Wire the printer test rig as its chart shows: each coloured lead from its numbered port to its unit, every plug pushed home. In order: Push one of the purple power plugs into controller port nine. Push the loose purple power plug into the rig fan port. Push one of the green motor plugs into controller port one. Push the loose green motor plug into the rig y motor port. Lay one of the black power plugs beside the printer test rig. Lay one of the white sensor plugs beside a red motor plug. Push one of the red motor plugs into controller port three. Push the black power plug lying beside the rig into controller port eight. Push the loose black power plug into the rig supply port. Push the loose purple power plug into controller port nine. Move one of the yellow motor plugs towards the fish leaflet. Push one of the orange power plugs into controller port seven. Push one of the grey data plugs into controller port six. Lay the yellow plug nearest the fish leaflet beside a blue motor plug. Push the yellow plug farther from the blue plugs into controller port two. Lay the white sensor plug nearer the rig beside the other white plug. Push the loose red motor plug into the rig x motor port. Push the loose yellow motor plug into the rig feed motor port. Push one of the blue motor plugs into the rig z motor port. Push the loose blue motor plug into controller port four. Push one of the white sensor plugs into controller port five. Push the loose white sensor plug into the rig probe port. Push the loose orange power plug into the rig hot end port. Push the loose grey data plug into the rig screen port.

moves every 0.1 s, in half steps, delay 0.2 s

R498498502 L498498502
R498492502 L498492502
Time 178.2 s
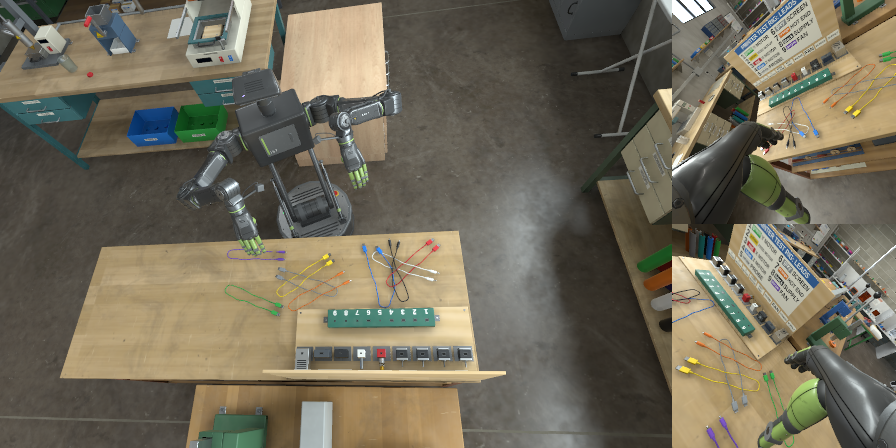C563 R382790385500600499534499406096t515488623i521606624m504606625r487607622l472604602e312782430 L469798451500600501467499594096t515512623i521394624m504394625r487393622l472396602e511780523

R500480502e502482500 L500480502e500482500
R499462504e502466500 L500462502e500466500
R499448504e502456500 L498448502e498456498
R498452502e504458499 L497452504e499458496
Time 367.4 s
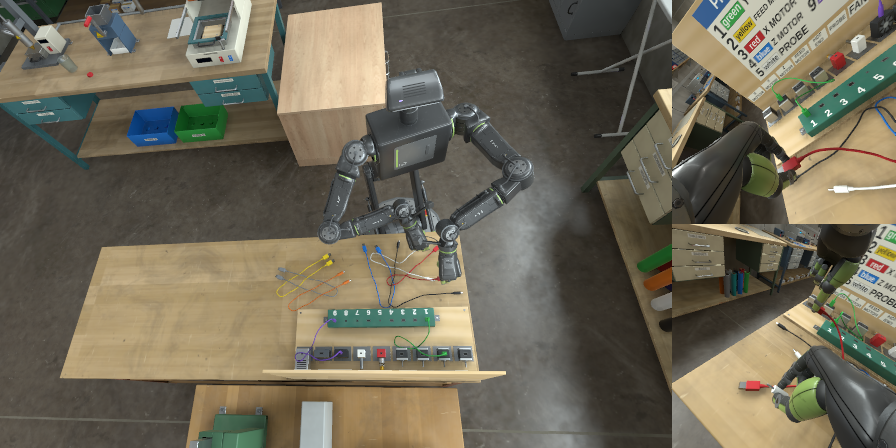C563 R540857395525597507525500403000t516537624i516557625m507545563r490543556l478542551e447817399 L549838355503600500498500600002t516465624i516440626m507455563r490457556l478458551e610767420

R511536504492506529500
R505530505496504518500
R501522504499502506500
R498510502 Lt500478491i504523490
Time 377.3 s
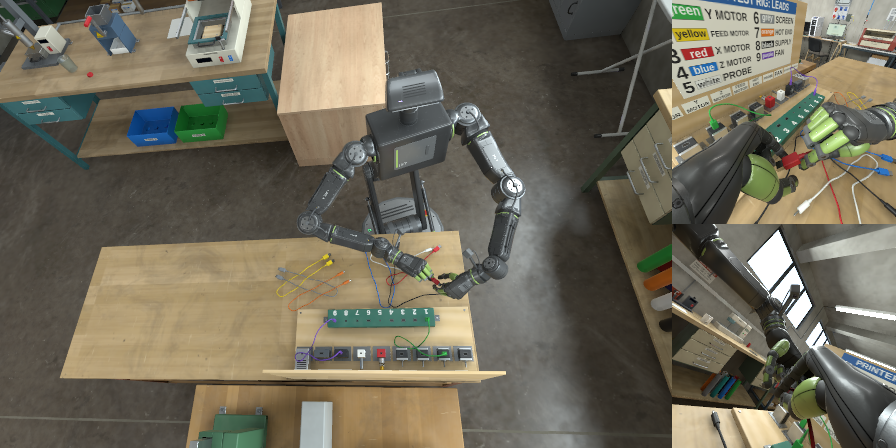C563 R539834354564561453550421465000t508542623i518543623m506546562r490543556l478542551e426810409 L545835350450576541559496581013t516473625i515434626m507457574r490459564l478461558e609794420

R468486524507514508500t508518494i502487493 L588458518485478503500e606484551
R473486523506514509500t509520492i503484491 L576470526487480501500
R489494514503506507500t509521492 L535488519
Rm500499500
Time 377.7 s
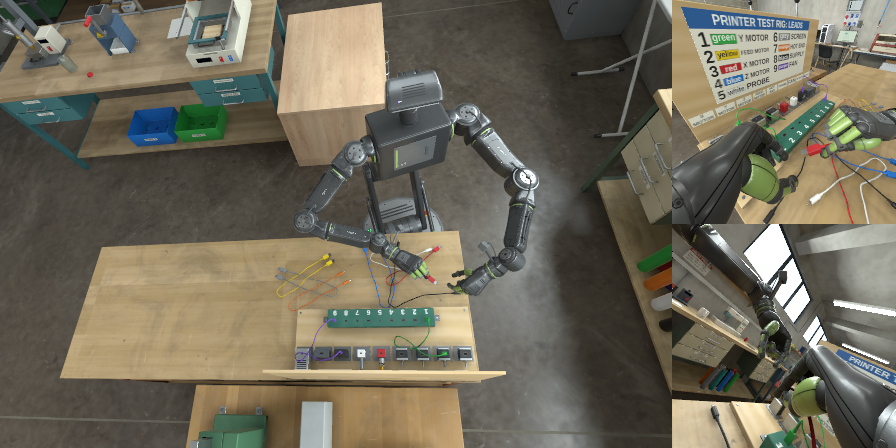C563 R534833357558565451550424458000t508545622i519541622m506546562r490543556l478542551e422804409 L560828351445578529550502587013t516473625i515434626m507457574r490459566l479461559e625791428

hold
Ri502490494
hold
hold
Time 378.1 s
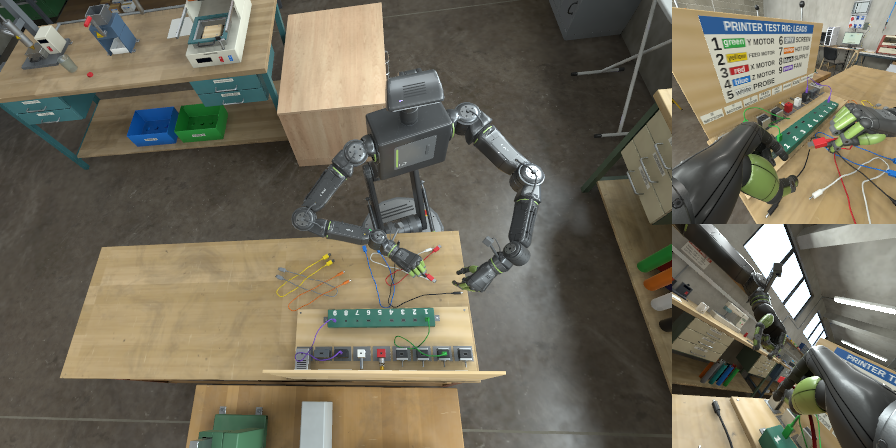C563 R534833357557566451551425458000t508549621i519537620m506546563r490543556l478542551e422803409 L560828351445578529549502587013t516473625i515434626m507457574r490459566l479461559e626791429

R501496504 L503496505
hold
hold
hold
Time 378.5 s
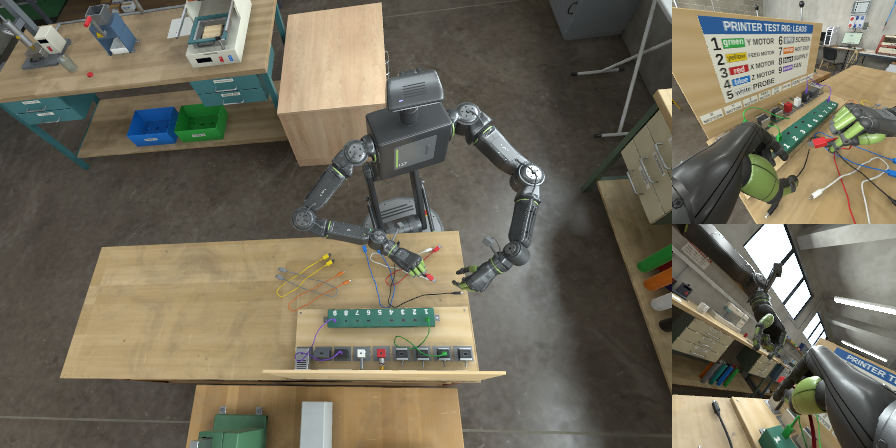C563 R534833357557566451551425458000t509549621i519537620m506546563r490543556l478542551e421803409 L560828351445578529549502587013t516473625i515434626m507457574r490459566l479461559e626791429

hold
hold
hold
hold
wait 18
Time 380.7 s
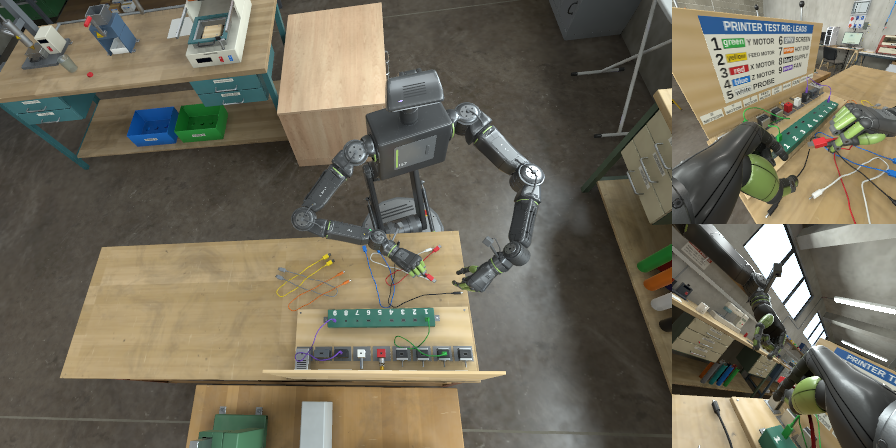C563 R534833357557566451551425458000t509549621i519537620m506546563r490543556l478542551e421803409 L560828351445578529549502587013t516473625i515434626m507457574r490459566l479461559e626791429

hold
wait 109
L491486504499504494500t500502500i500498500
L478474506496508489500
L462460504493510482500
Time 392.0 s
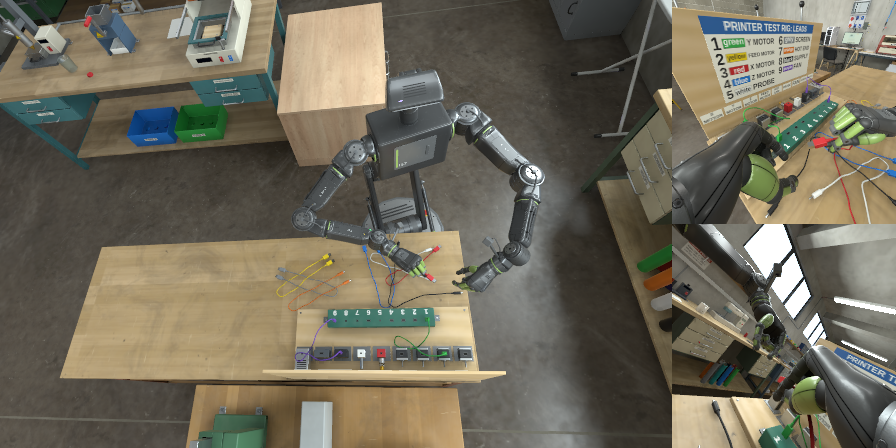C563 R534833357557566451551425458000t509549621i519537620m506546563r490543556l478542551e421803409 L560827351446579529550502587013t516473625i515434626m507457574r490459566l479461559e626791429

L452458504494512478500
L442470504493516476500
L440490504493516476500
L449504502494512480500
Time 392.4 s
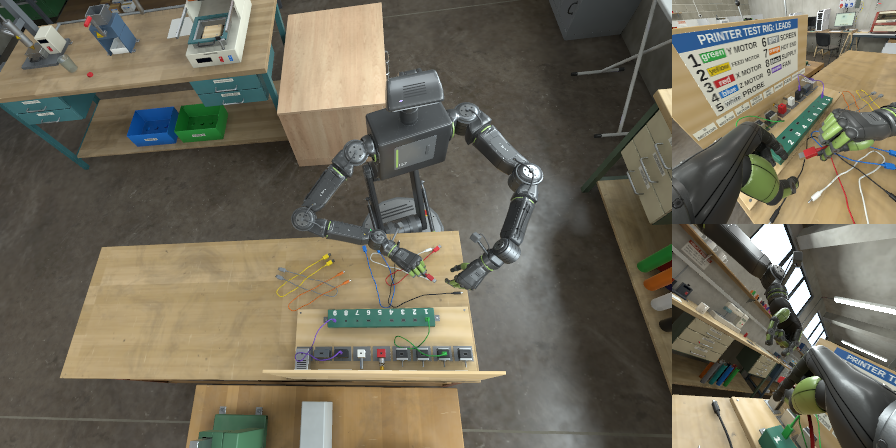C563 R534833357557566451551425458000t509549621i519537620m506546563r490543556l478542551e421803409 L550820352462587530558498581015t515475625i515432626m507457575r490459566l479461559e619782423

L463506501495508487500
L483506503495506493500
hold
hold
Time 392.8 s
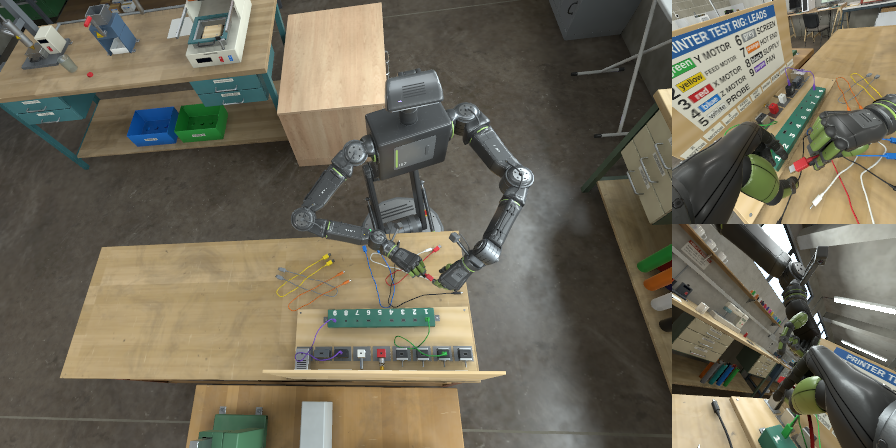C563 R534833357557566451551425458000t509549621i519537620m506546563r490543556l478542551e421803409 L542822351474592529564494577015t515475625i515432626m507457575r490459566l479461559e611779420

hold
hold
hold
hold
hold
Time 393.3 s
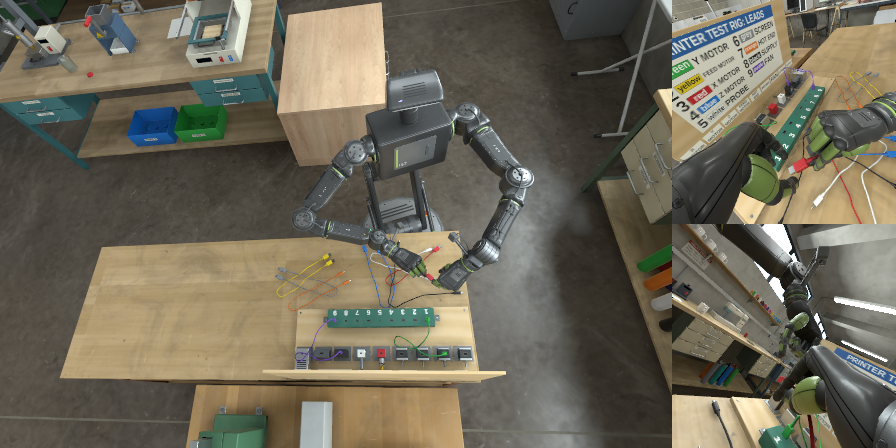C563 R534833357557566451551425458000t509549621i519537620m506546563r490543556l478542551e421803409 L542822351474592529564494577015t515475625i515432626m507457575r490459566l479461559e611779420

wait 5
L493506503
L485514501e487504495
L484518501500500502500e487506495
L487518501
L491520506
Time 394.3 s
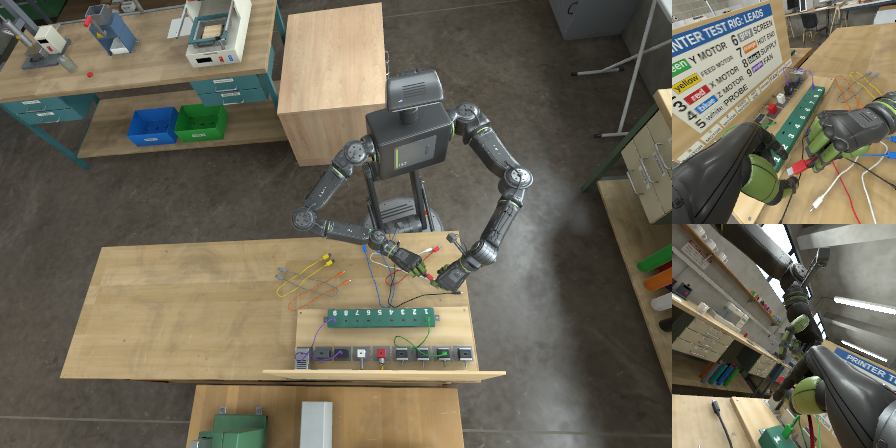C563 R534833357557566451551425458000t509549621i519537620m506546563r490543556l478542551e421803409 L541823351474592529564494577016t515475625i515432626m507457575r490459566l479461559e610780419

L492520509498500502500
L494516509
L496512507
L499506506
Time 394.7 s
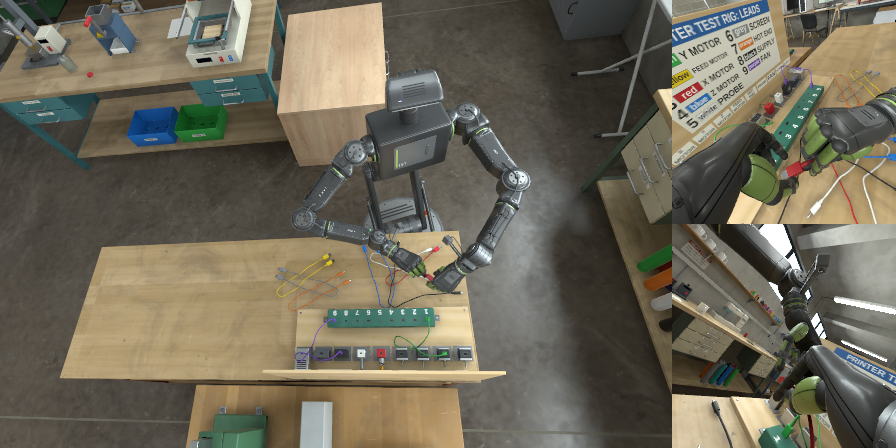C563 R534833357557566451551425458000t509549621i519537620m506546563r490543556l478542551e421803409 L538828352473592528564496577016t515475625i515432626m507457575r490459566l479461559e610783419

L501502504
hold
hold
hold
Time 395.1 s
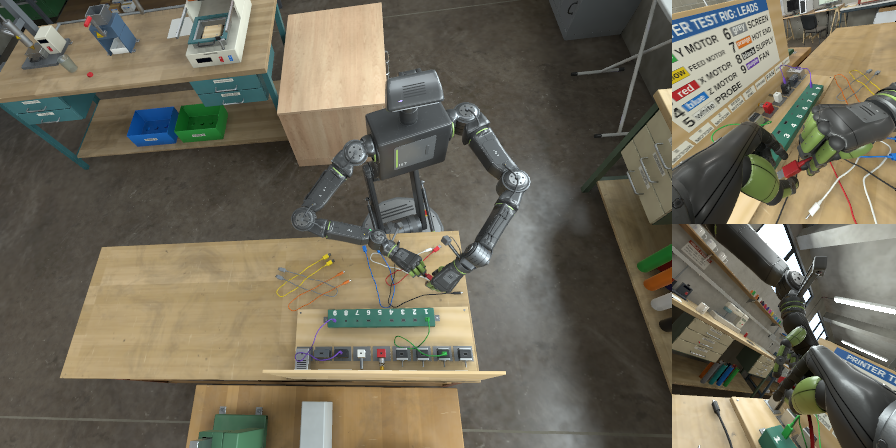C563 R534833357557566451551425458000t509549621i519537620m506546563r490543556l478542551e421803409 L537830352473592528564496577016t515475625i515432626m507457575r490459566l479461559e610783419

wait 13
Lt500494500i500506500
hold
Lt499494500i500506500
Lt499495500i500506500
Lt500495500i501506500
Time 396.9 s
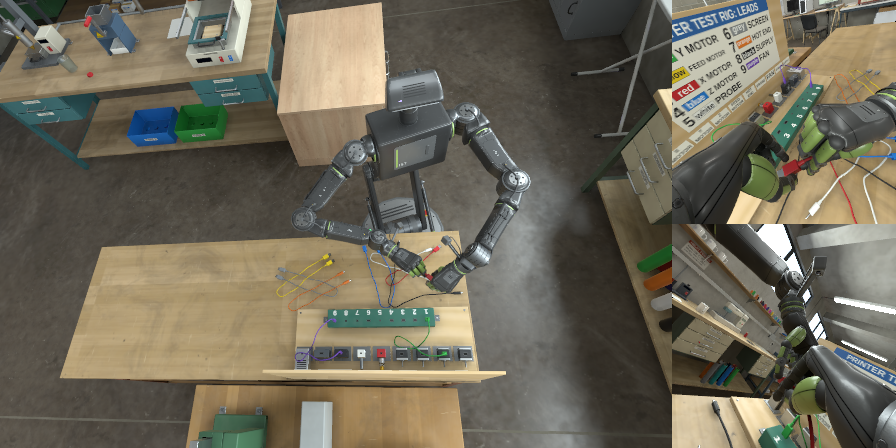C563 R534833357557566451551425458000t509549621i519537620m506546563r490543556l478542551e421803409 L537830352473592528564496577008t515470625i515437626m507457575r490459566l479461559e610783419

Lt500499500
Lt501493498i501507498m500500499
Lt501485495i502514495m500500497r500500497l500500498
Lt502478491i503520491
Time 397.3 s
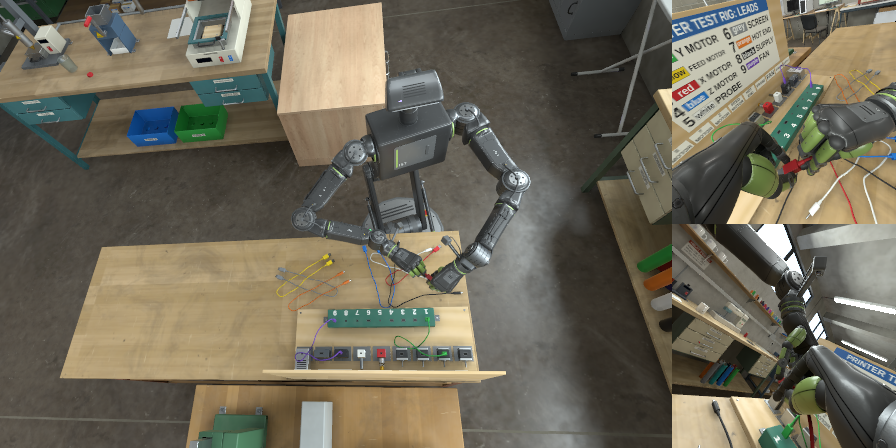C563 R534833357557566451551425458000t509549621i519537620m506546563r490543556l478542551e421803409 L537830352473592528564496577005t515468625i516440626m507457574r490459566l479461559e610783419

Lt502479492m500500497r500500497l501500497
Lt502478492i504521491m500500497r500500497
Lt502479493i504521492m500500497l501499498
Lm500500497r500500497l500500498
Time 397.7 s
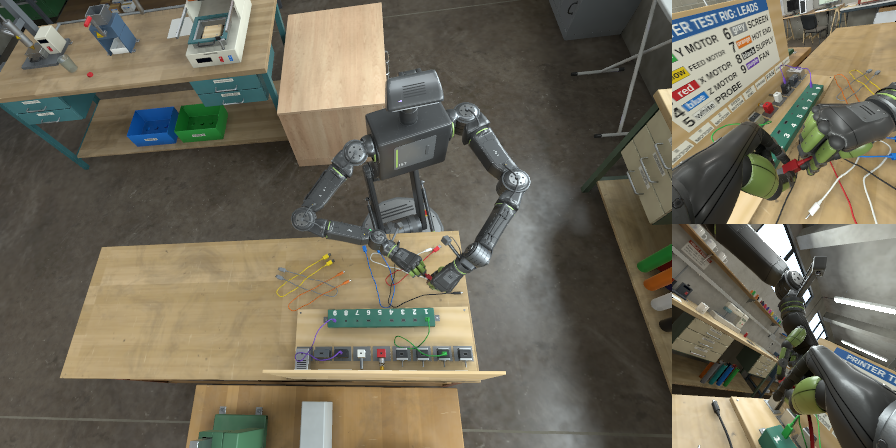C563 R534833357557566451551425458000t509549621i519537620m506546563r490543556l478542551e421803409 L537830352473592528564496577002t515467624i516441625m507457571r490459562l479461556e610783419

hold
Lt503479493m500500497r500499497l500500498
hold
Li500522491m500500497r500499497l500499498
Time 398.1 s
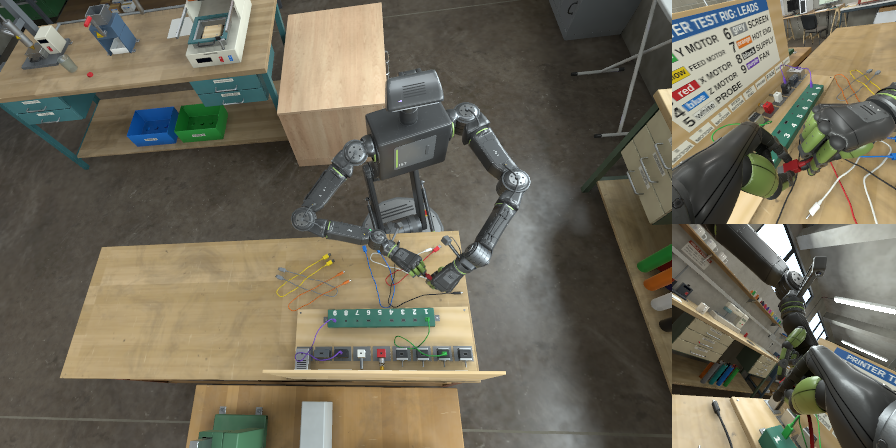C563 R534833357557566451551425458000t509549621i519536620m506546563r490543556l478542551e421803409 L537830352473592528564496577002t515466624i519441626m507457567r490459559l479460554e610783419

hold
Lt504479492m500499498r500499498l500499498
Rt508515494 L502498502
hold
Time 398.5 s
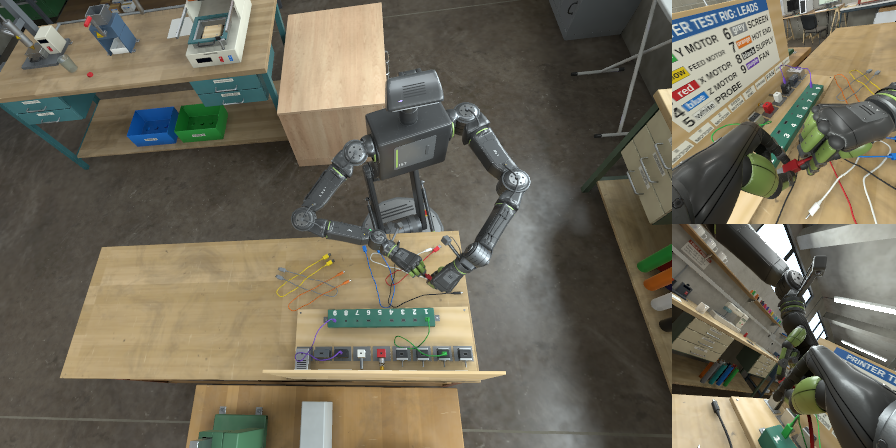C563 R534833357557566451551425458000t509549621i519536620m506546563r490543556l478542551e421803409 L537830352473592528564496577002t515466625i516441626m507457564r490458557l478459552e610783419

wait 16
Rt508511496i501494497m500499501r500500501l500499501 Lt504477491i504523490m500499499r499499500l500499500
R500498502t507497500i498509503m500499505r500499502l501498503 Lt504476491
Rt506482503i496525506m500498510r500498505l501498506
Rt506478503i496526505m500499509r500498508l501498507
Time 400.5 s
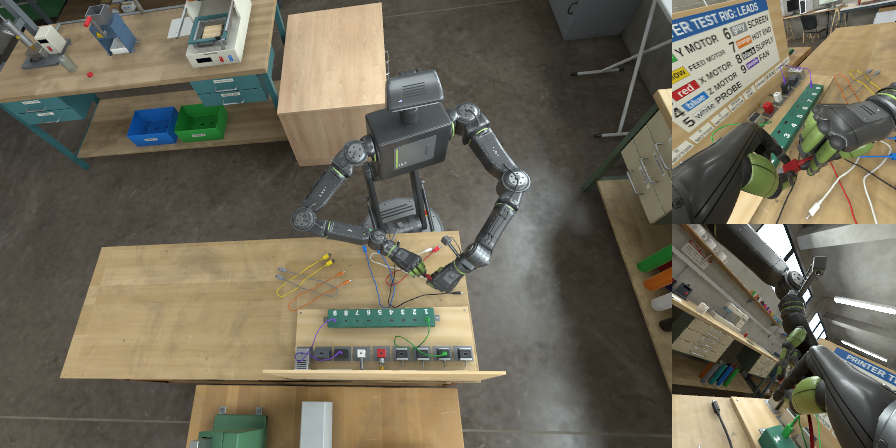C563 R534833357557566451551425458000t509549621i519537620m506546563r490543557l478541551e421803409 L537830352473592528564496577003t515466625i516441626m507455563r490457556l478458551e610783419

R499492506t508475504i496528506m500500508
R492484509t510478503i497523504m500500505r500499505
R483470515t503494501i498518503m500500504r500500502l500500501
R477460524t499502500i497517502
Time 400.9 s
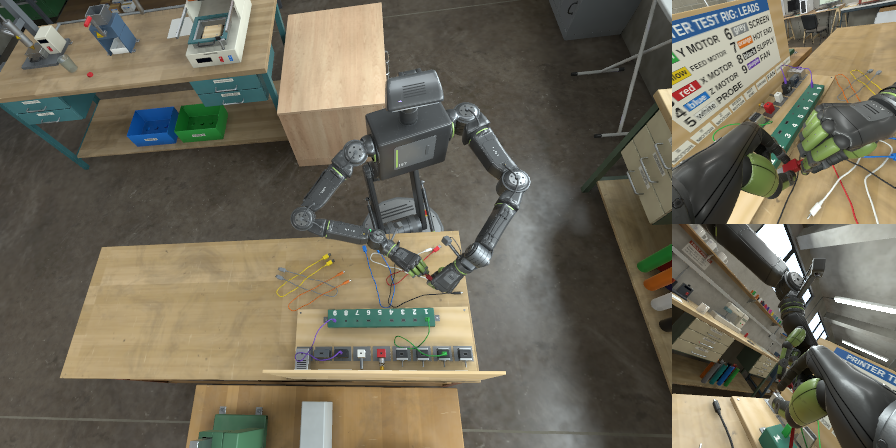C563 R532832358557566451551425458011t516525624i517557623m506544574r490540565l479539559e420802410 L538830352473592528564496577003t515466625i516441626m507455563r490457556l478458551e610783419

R475470542500504500500t498505500i498513501m500499500
R478496559500506502500i500499500m500499499 L503500507
R489528565500506502500i501494500 L505512517505498507500
R500554559500506502500i501493500m500500499e504530509 L506526530511498515500
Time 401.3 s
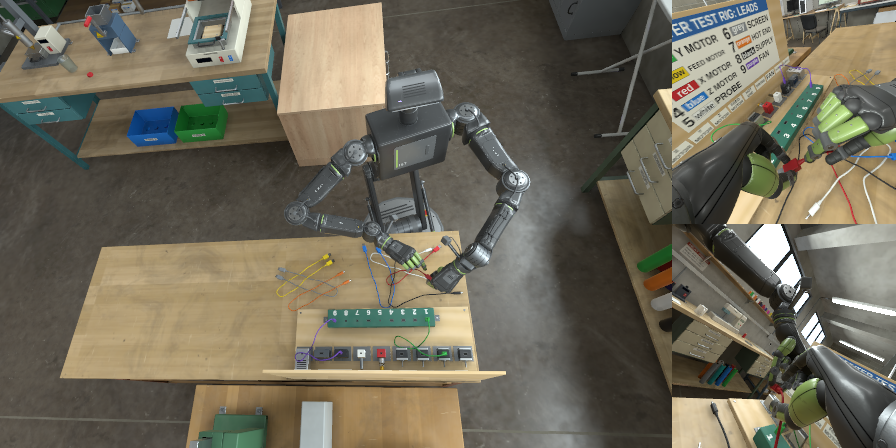C563 R528827364556566450550425457018t515526624i514574625m506544575r490540566l479539559e416799413 L537830352473592528564496577003t516466625i516441626m507455563r490457556l478458551e610783419

R517560534500506502500 L507534544516496522500
R529552506500506502500i500498500 L508538551521494527500
R531542490 L508550540523494529500
R523528486500502500500 L507560526521496529500
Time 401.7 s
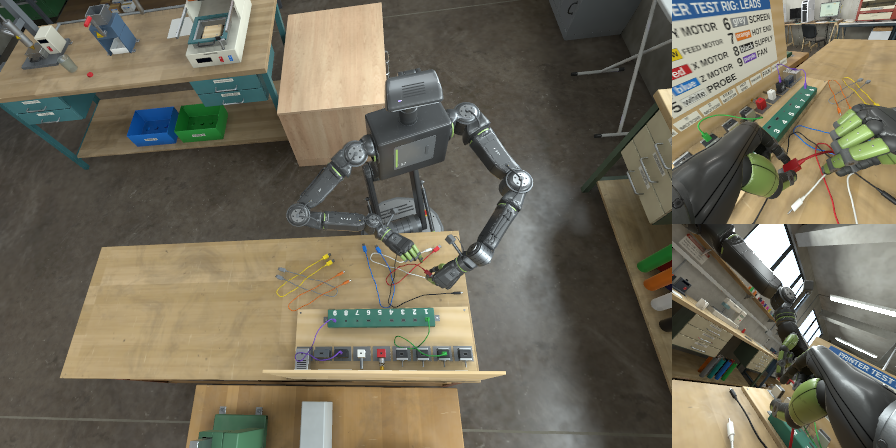C563 R528838373553567447549426455013t515527624i515567626m506543574r490540566l479539559e416804416 L538836359461585535563496578003t516466625i516441626m507455563r490457556l478458551e615789422

R512512492 L505560515517496524500e491558512
L501548513515496517500
L500526508506498509500
hold
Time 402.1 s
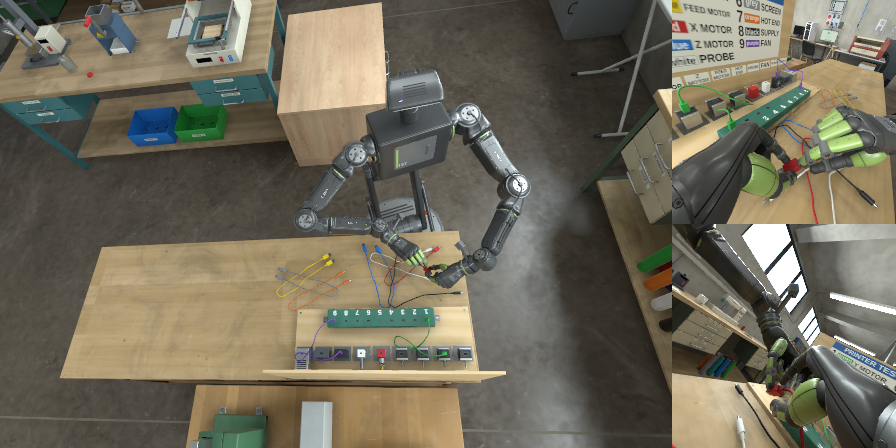C563 R532843371552567447549426454012t515527624i515566625m506543574r490540566l479539559e421810413 L538848364445570545560496580003t516466625i516441626m507455563r490457556l478458551e617803427

R502498502 L502498502500500500500
hold
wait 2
R503504495502498498500
R507510487505498497500
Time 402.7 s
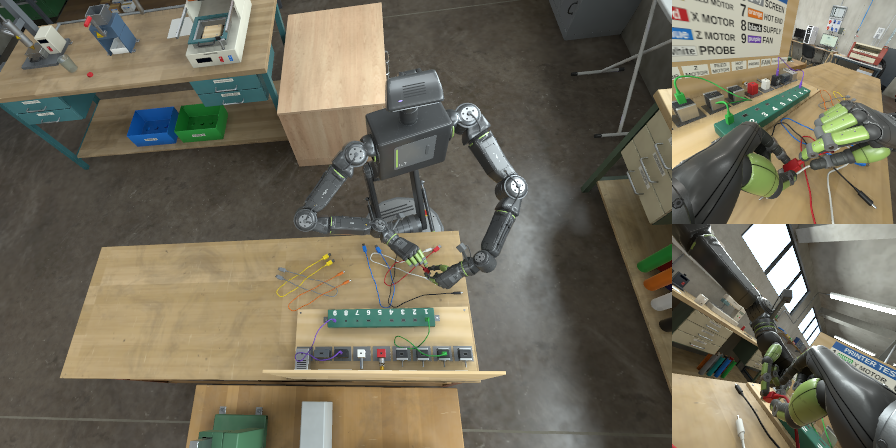C563 R532843371552567447549426454013t515527624i515566626m506543574r490540566l479539559e421810413 L538850365443568546560496580003t516466625i516441626m507455563r490457556l478458551e616806428

R509512486507498495500
R511512488505496495500
R510510492
R509508496
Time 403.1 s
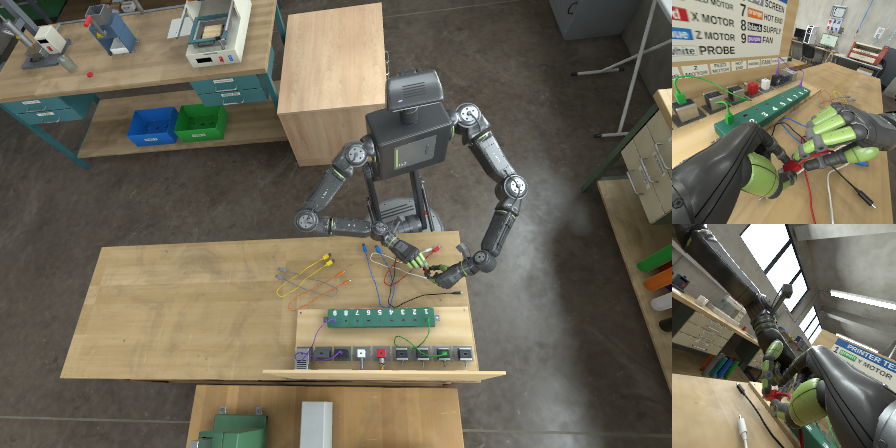C563 R534845368555567450547426452013t515527624i515566626m506543574r490540566l479539559e423811412 L538850365443568546560496580003t516466625i516441626m507455563r490457556l478458551e616806428

R508504500
hold
hold
hold
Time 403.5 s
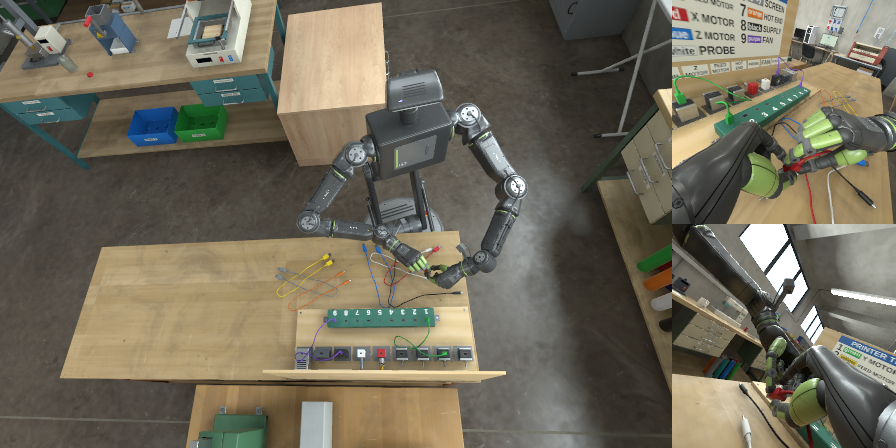C563 R536847367556567451547426452013t515527624i515566626m506543574r490540566l479539559e424813412 L538850365443568546560496580003t516466625i516441626m507455563r490457556l478458551e616806428

Lt502476491i504524490
hold
R500498502
hold
R499498504
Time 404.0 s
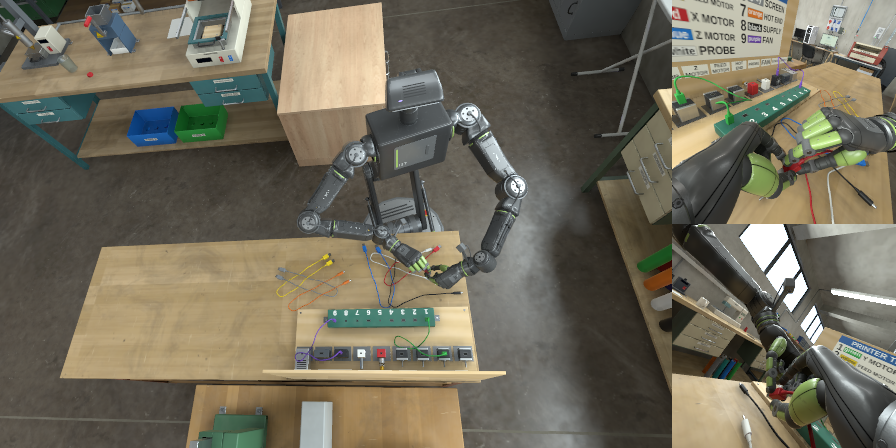C563 R535847367556567451547426452013t515527624i515566626m506543574r490540566l479539559e424813412 L538850365443568546560496580003t516466625i516441626m507455563r490457556l478458551e616806428

hold
hold
Rt500505500i500495500
R502496500
Rt500505500i500494500
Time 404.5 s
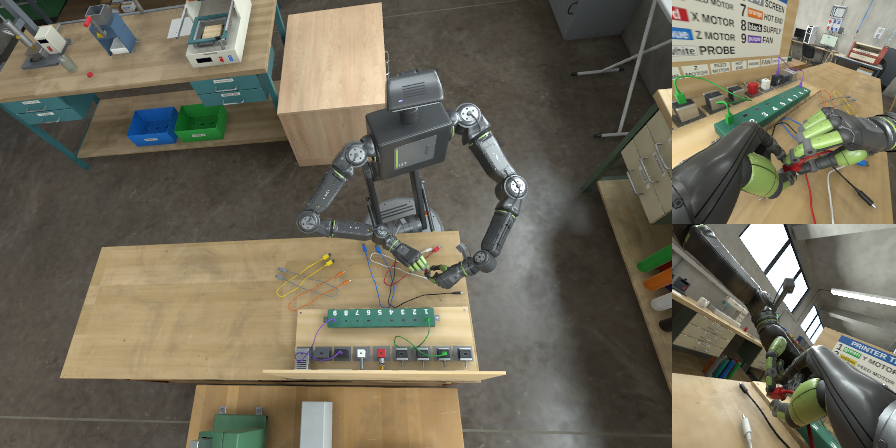C563 R535847367556567451547426452012t515527624i515566626m506543574r490540566l479539559e424813412 L538850365443568546560496580003t516466625i516441626m507455563r490457556l478458551e616806428

Rt500505500i501494500
Rt499500500i501494500
Rt500499500i501494500 Lt501477491
Ri501494500
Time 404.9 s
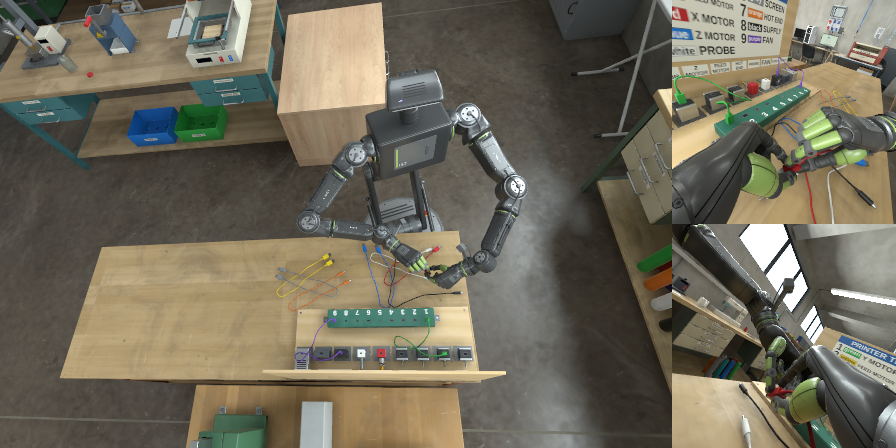C563 R535847367556567451547426452004t515532625i516560626m506543574r490540566l479539559e424813412 L538850365443568546560496580003t516466625i516441626m507455563r490457556l478458551e616806428

Rt500507498i500495498
Rt501516496i502488495m500500497r500500497l500501498
Rt501522493i503481491l501500497
Rt502522493m500500497r500500497l501501497
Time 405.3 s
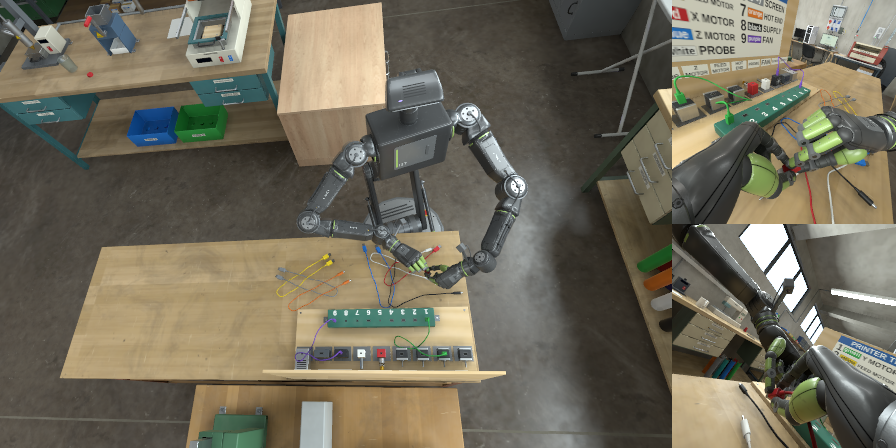C563 R535847367556567451547426452003t515531625i517555626m506543574r490540566l479539559e424813412 L538850365443568546560496580003t515466625i516441626m507455563r490457556l478458551e616806428

Rm500500497r500500497l501501498
Rm500500497r500500497l500500498
Rm500500497r500500497l500500498
Rm500500497r500500497l500500498
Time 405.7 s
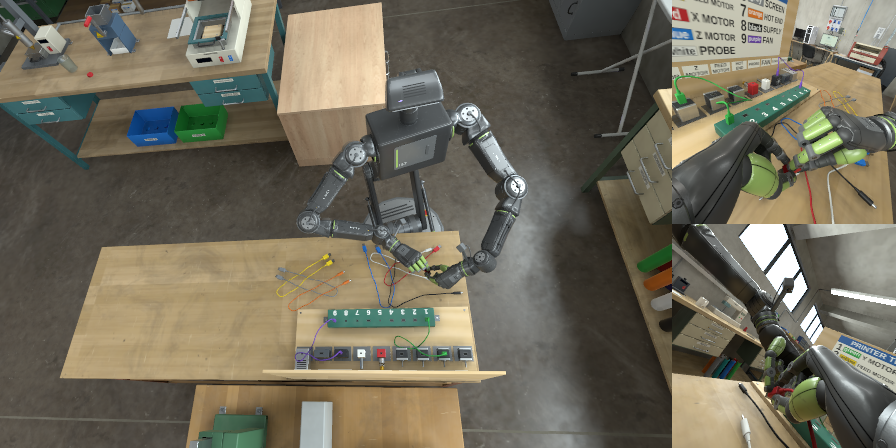C563 R535847367555567451547426452000t516534624i521555626m506543570r490540562l479540556e424813412 L538850365443568546560496580004t515467625i516442626m507455563r490457556l478458551e617806428

hold
Rm500500497r500501497l500501498
hold
hold
Rm500501498r500501499l500501499
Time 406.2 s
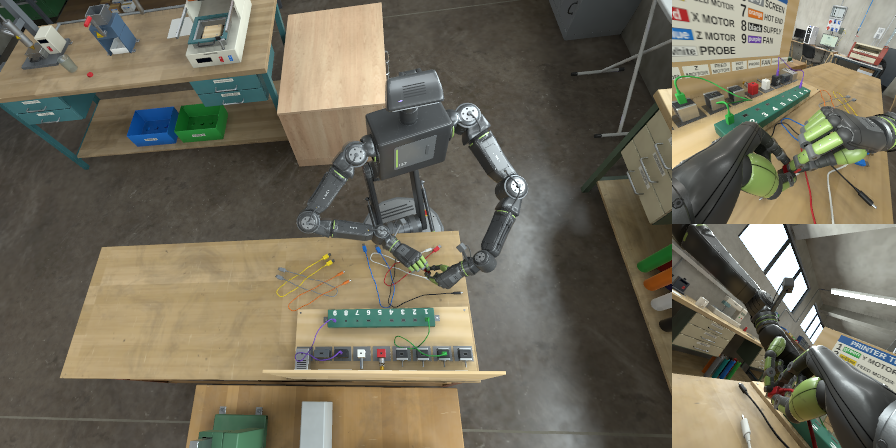C563 R535847367555567451547426452000t516534625i521555626m506544565r490541558l478541553e424813412 L538850365443568546560496580004t515467625i516442626m507455563r490457556l478458551e617806428

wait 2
Rt501523491i499478489r499501499 Lt501487496i502511496
Rt501524491i499477489m500501500 Lt500499500i500501500
R502496502500500500500 Lt500502500i500498500
Ri502477489r500501500 Lt500504500i499496500
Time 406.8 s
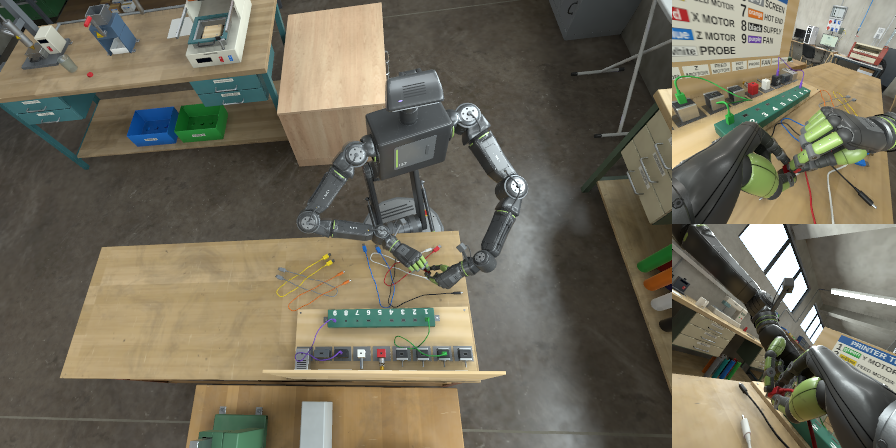C563 R535847367556567451547426452001t516534624i519555626m506545563r490542556l478542551e424813412 L538850365443568546560496580004t515468625i516442626m507455563r490457556l478458551e617806428

Lt500507499i499492499m500500502r500501502l500501501
R502498502 Lt500505499i499492499m500502506r500500504l501502505
Lt500501500i500495500m500501504r500501504l500501503
Lt500499500i500499500m499501507r501503504l501502505
